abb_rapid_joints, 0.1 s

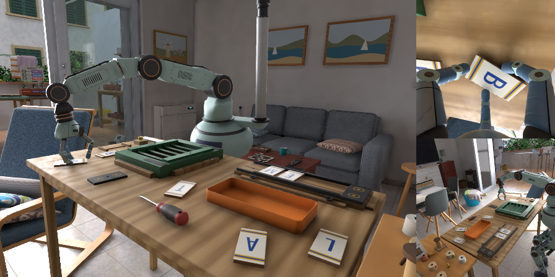R joints 28 65 41 6 76 7, 556 -300 16, -13 11 -99, 79 -59 -17, 64, tips 0 -40 142, 35 20 142, -35 20 142. Torso joints 253. Base. Camera 1191 591 319, -87 -45 -21, -47 88 3
MoveAbsJ [27.9,65.1,40.8,6.4,75.7,7.1], vmax, fine, tool0;
g_MoveTo 64.1;
Set_thumb [0.0,-39.8,142.0];
Set_index [35.2,20.1,142.4];
Set_middle [-34.5,19.8,142.2];
Set_torso [252.5];
Set_base [0.0,0.0,0.0];

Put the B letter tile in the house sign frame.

MoveAbsJ [27.9,65.5,40.7,6.4,75.4,7.1], vmax, fine, tool0;
g_MoveTo 55.2;
Set_thumb [0.0,-34.8,136.0];
Set_index [30.2,18.1,136.4];
Set_middle [-30.5,17.8,136.2];
